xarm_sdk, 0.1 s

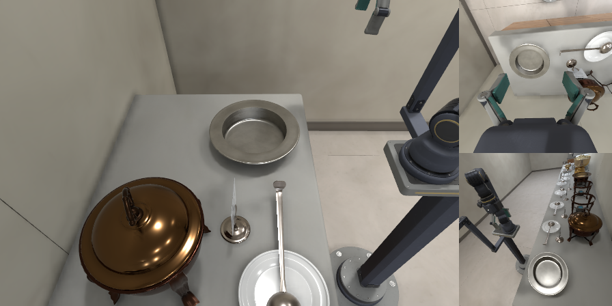R 300 -174 466, 11 -3 -99, 4 100 -3, 96. Camera 550 467 773, 7 -64 -76, -100 -5 -5
arm.set_servo_cartesian([300.2, -174.4, 466.0, -178.5, 6.3, 177.8])
arm.set_gripper_position(850)

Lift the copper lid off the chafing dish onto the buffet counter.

arm.set_servo_cartesian([322.6, -155.8, 462.0, -176.8, 7.7, 183.5])
arm.set_gripper_position(496)
